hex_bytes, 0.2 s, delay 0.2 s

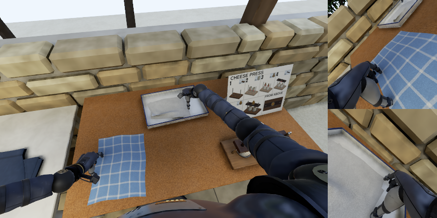R 144 711 584, 0 100 -2, -28 2 96, 67, tips 14 -9 124, 15 103 125, 6 43 75, -10 40 66, -21 39 59. L -331 730 181, 0 100 -1, -9 -1 -100, 51, tips 15 -1 125, 15 -92 125, 7 -43 74, -10 -41 66, -21 -39 59. Base. Camera 753, 0 81 59, 100 0 0

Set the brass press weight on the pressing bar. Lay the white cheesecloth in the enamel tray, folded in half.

8488518657E47F98014D0800800800800800800800800800800800800800800800800800800800800800773800800800800800800800800800800800800800800800800800800
